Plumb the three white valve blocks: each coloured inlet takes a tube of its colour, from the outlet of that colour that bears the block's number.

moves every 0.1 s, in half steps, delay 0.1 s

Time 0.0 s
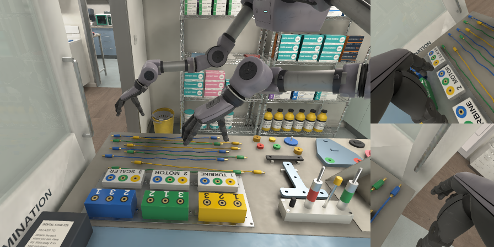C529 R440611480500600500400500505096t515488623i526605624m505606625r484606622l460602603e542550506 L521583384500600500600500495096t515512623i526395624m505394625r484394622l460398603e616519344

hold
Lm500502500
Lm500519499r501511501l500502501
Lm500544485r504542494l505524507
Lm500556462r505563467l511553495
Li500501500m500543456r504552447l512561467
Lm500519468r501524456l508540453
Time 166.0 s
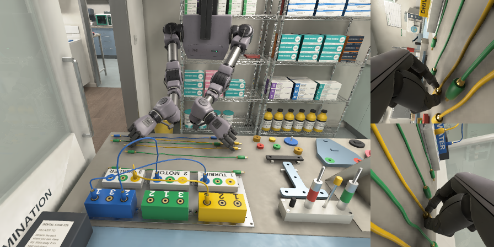C529 R449629442430571496483477404000t513536625i521558626m505544566r488541558l473538554e490588547 L557628436570571489492522597000t513463624i521441626m505456568r488459560l473461555e555591539

R492456502496506470500t503510497i499489496 L502460499502498529500t503486496i499514495m500500497r500499497
R486444502495510460500i499490497m500501499r500501499l500501498 L503450497502494539500t503488496i499512495m500499498l500499498
R494440500497508451500t503511497i499489496m500501499r500501499 L499444496504494546500t504486496i499513495m500499498r500499498l500499498
R508436498496502447500t503513496i499487495l500501499 L493440498504496551500t504485495i499515494
R528428495494498448500t503514495i499485494r500501499l500501499 L485438500501500549500t505484494
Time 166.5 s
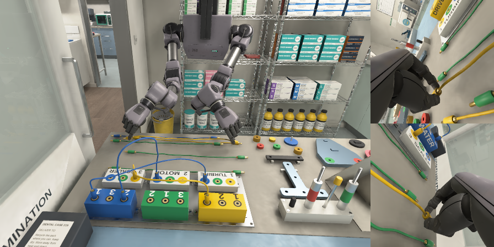C529 R448618442456590497471483406000t513536625i521557626m505545563r488542556l472539552e490587546 L556618436545589492483517597000t512463624i521442625m505455564r488457556l472460552e554592540

R540416493490498449500t504516495i499484494 L482438501499500548500m500500499
R544400492489508453500t505518494i499483493 L484436496493490543500i499516493
R540390495488518458500t505517494 L491432490491476542500t504487496i499514495
R541386499489520459500 L494432487492470539500t504492498i499509497r500500499
R543386505489520459500t505515495i499485494 L497430488492468539500t504493498i500507497r500501500
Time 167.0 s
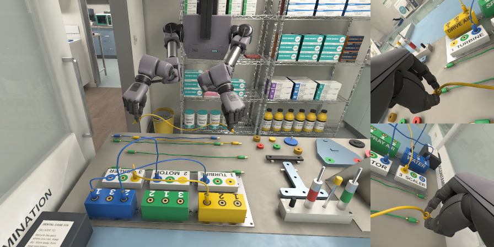C529 R459594441495599489459488410000t512536624i521557626m505545563r488543556l472540551e489580541 L551602435507599489468513594000t512463624i521442625m505455563r488457556l472460551e554589538

R544388509491518461500t505516495i499484493 L495430491492468538500m500500501
R545388513492518463500t505517494i499483492 L494430493492468539500r500500501l500500501
R545390519494516464500 L494428493492468539500i499508498r500500501
R543396521495512466500 L496430495494470537500
R537414521496508472500 L497440497494476533500
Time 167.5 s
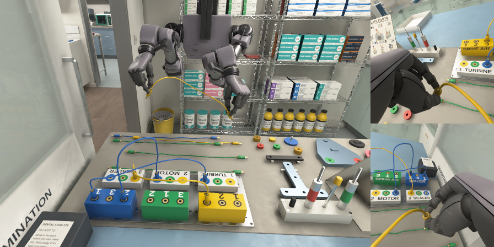C529 R472565444526595480443498418000t512536624i521556625m505545563r488543556l472540551e491570537 L549584433477595479440503580000t514464624i521442626m505455564r488458557l472460552e555583532

R527438515499506480500 L498458499496484524500
R515468510499504488500t506515495i499486494 L498478501497490513500
Rt505510497i499490497m500500499
R500500500t505508498i499492497m500499500
Rm500500501r500500501l500500501
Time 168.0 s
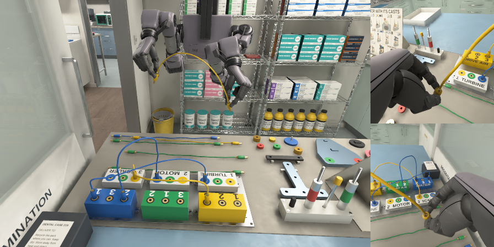C529 R477554447537590477440504420000t513536624i521557626m505545563r488543556l472540551e492565535 L548576432466590473432496573000t514464624i521442626m505455564r488458557l472460552e555579529

hold
Rm500500501
L500500500
hold
Lt501492498m500500501
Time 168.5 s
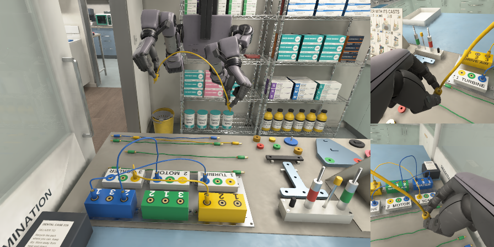C529 R477554447536590477440504420001t514535625i521557626m505545564r488543557l472540552e492565535 L548576432466590474432496573000t514464624i521442626m505455564r488458557l472460552e555579529

hold
hold
B502500500
B508502498
B520504496
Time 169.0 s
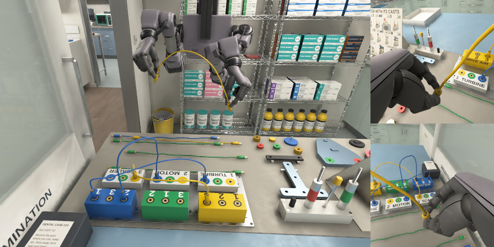C529 R477554446536590477440504420001t514535625i521557626m505545564r488543557l472540552e492565534 L548576432466590474432496573000t513464624i521442626m505455564r488458557l472460552e555579529

R499498496 B534507494
Rt501509497r500499501 B546509492
B556510490
B562511489
B565512489
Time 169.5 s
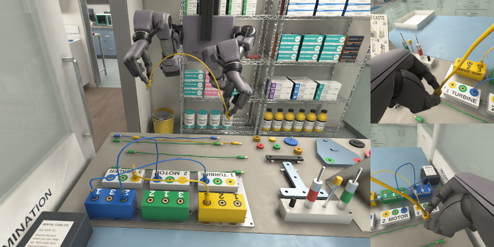C529 R472554427536590476438504422000t513536624i521557626m505545564r488542557l472540552e489565517 L542576411466590474434496575000t513464624i521442626m505455564r488458557l472460552e552579511

B565513489
B562512489
B554510490
B545508492
B532506495
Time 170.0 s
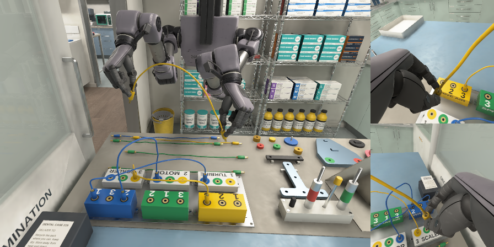C529 R465554400535590475435504424000t513536624i521557626m505545564r488542558l472540552e485565487 L534576381465590476436496577000t513464624i521442626m505455564r488458557l472460552e547579478

B518504497
hold
hold
hold
hold
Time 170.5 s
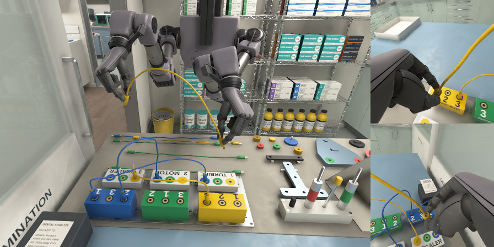C529 R462554392535590475435504424000t513536624i521557626m505545564r488542558l472540552e483565478 L532576373465590476437496578000t513464624i521442626m505455564r488458557l472460552e546579469

hold
Rt503509498
hold
hold
Lt503493498i499508497
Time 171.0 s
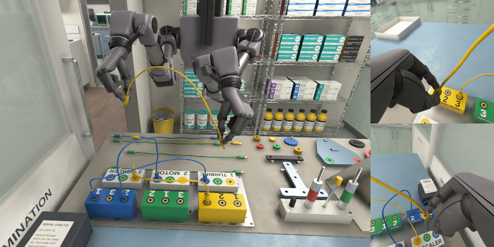C529 R462554392535590474435504424000t513535625i521557626m505545564r488542558l472540552e483565479 L532576372465590476437496578000t513464624i521442626m505455564r488458557l472460552e546579469

hold
Rt503510497i499491497 Lt503492498i499509497
R499510496499500496500t504511497i499489497r500501499 L500504492497494503500t503490497i499510496m500500499
R495526491496500493500m500500499 L501508481494484508500r500500499l500500499
R491550482495500489500i499489496l500500499 L502518468492472515500
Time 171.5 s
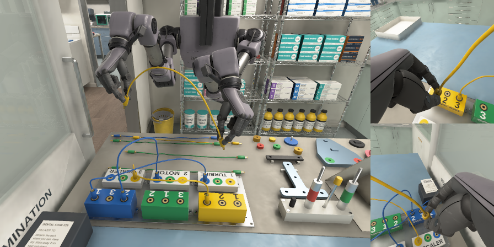C529 R462555391536590474435504424000t513536625i521557626m505545564r488543557l472540552e483565479 L532577371464590474435496576000t513464625i521442626m505455564r488458557l472460552e546579469

R489566476491500484500t503511497r500500499 L503522458489464520500m500500499r500499499
R488576472491500482500 L503530451485458521500
R488578472490500480500t503513496i499488495 L504536453483456521500
R488578472490500480500t503515495i499486494 L501550458484456523500t503488496i499512495
R488580472490500480500t504517494i499484493 L500566463484456523500t503487496
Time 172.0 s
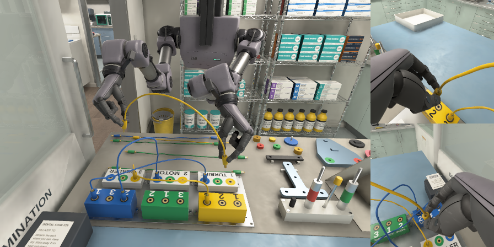C529 R460572384549581468436509424000t513535625i521557626m505545563r488543556l472540551e478574482 L532584359462579451415490551000t513464625i521442625m505455563r488457556l472460551e547579467

R488574472489500482500t504519493i498483492 L499580473488464518500t503490497i499509496
R489566476491502484500t505521492i498481491 L498586486493478512500i499509497
R493550481492502488500i498479491 L501572496
R497532488496500493500 L502548499
R498516494497500497500t507517494i499483493 L502522499
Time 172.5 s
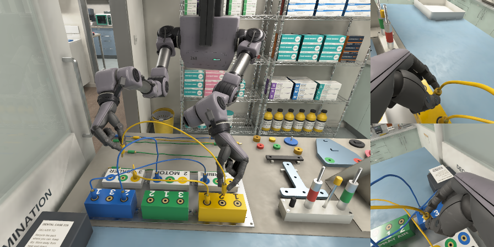C529 R458587379559572463437512423000t511537624i521556625m505545563r488543556l472540551e474580486 L532601354465571438407483533000t513464624i521442625m505455563r488457556l472460551e549581468

R499504496t507511497i499489496m500501499 L500508500
Rt507510497i499490496
L500500500
Rt504511497
hold
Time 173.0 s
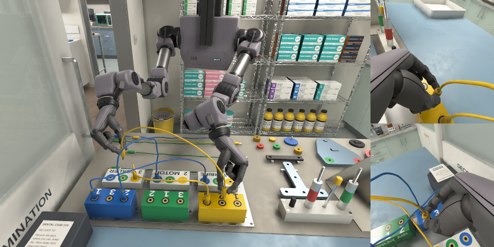C529 R458590378560570462437512423001t514535625i521557626m505546562r488543556l472540551e473581487 L533604354465571438407483533000t513464624i521442625m505455563r488457556l472460551e549582469

hold
R502498501
hold
hold
hold
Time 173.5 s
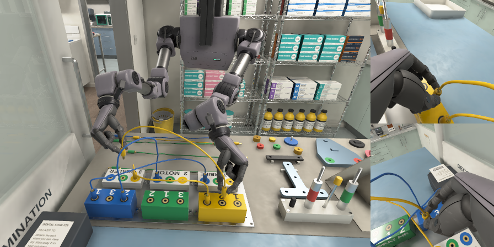C529 R458589378560570462437512423001t514535625i521557626m505546562r488543556l472540551e473581487 L533604354465571438407483533000t513464624i521442625m505455563r488457556l472460551e549582469

hold
L498504501
L496510501
L497516503
L498516501
L500514500
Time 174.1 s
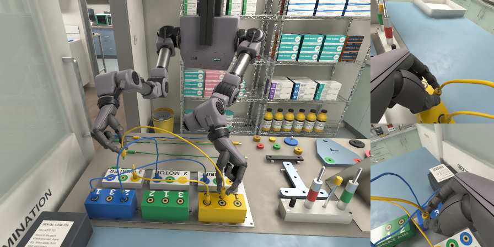C529 R458589378560570462437512423001t514535625i521557626m505546562r488543556l472540551e473581487 L532605354465571438407483533000t513464624i521442625m505455563r488457556l472460551e549583469

L500512500
L500510500
L500508500
hold
hold
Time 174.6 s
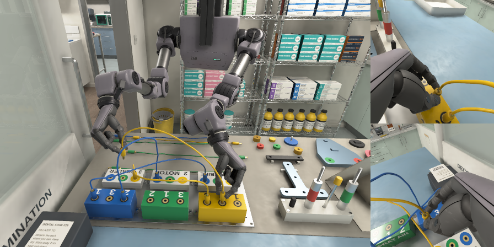C529 R458589378560570462437512423001t514535625i521557626m505546562r488543556l472540551e473581487 L532608354465571438407483533000t513464624i521442625m505455563r488457556l472460551e549583469

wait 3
L500502500
hold
hold
Rt502511497 L501506502t503489497i499511496
L502510501t503488496i499512495
L502514501t503487496i499514495
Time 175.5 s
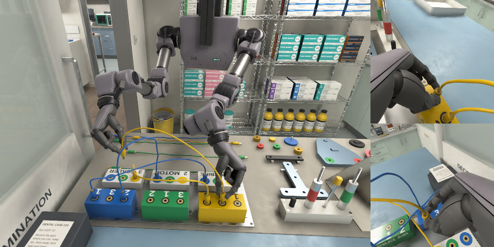C529 R458589378560570462437512423001t513535625i521557626m505546562r488543556l472540551e473581487 L532609354465571438407483533000t513464624i521442625m505455563r488457556l472460551e549583469

L502516501t504484495i499516494
L501520502t504481493i499517492
L501522504t504478492i499520491
L501522504t504476490i498521489
L503524503t504473489i498523488
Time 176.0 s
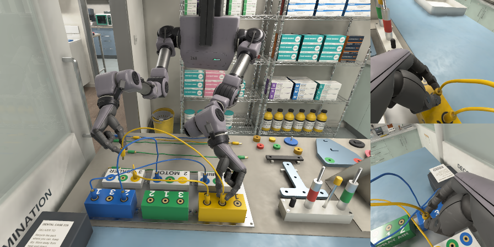C529 R458589378560570462437512423001t513535625i521557626m505546562r488543556l472540551e473581487 L532610354465570438407483533000t513464625i521444625m505455563r488457556l472460551e550584470

L503524503
Li498522489
Lt505474489
hold
L501520504t504480493i499517492
L501514504t501493498i499506498
L501508502t500501500i500499500
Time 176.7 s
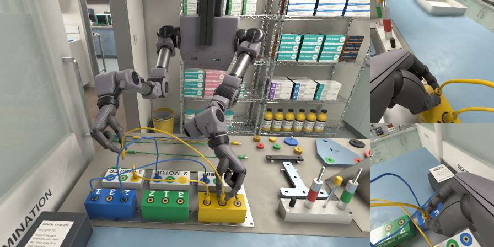C529 R458589378560570462437512423001t513535625i521557626m505546562r488543556l472540551e473581487 L532611354465570437407483533000t513465624i521444625m505455563r488457556l472460551e550585470

L501500502
L498492501501500498500i500499500
L498484501t500500499i500499500
L498480499498500499500t500502500i500498500
L499480498498500499500t501506500i501494500m500501503r500501503l500501502
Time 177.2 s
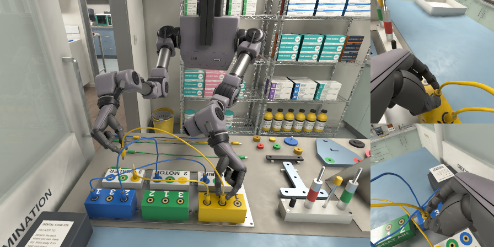C529 R458589378560570462437512423001t513535625i521557626m505546562r488543556l472540551e473581487 L532609355466571438407484533004t513467624i521442625m505455563r488457556l472460551e550584469

L500482500t502505500m500501507r500502506l501502505
L500488500t502503500m500502507r500503507l501502506
Li500499500m500500506r500502506l500501505
Lm500500505r500501504l500501504
Lr500500503
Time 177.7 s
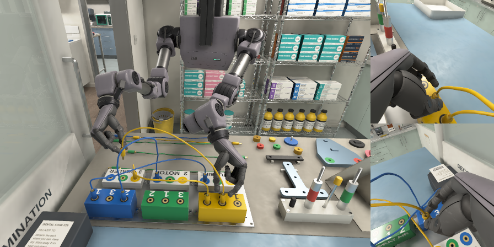C529 R458589378560570462437512423001t513535625i521557626m505546562r488543556l472540551e473581487 L532606354466570438407485533011t515472624i522436625m505457571r489460564l473462557e549583469

Lt500498500m500500503
Lt500495500i499503500
hold
L501502502t500495500i500503500
Lt500496500i499503500
L498504501t500496500i500503500
